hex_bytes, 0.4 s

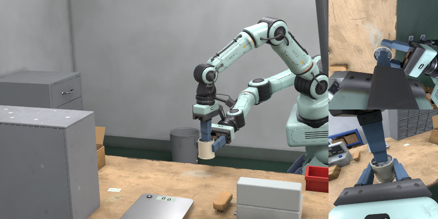R 134 557 1622, -57 19 -80, -81 0 58, 54. L 131 525 1620, 0 100 0, 58 0 81, 0. Camera 652, -1 25 97, 100 3 0

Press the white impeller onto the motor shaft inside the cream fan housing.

8008008008008008008927FD8017DD800800800FFE
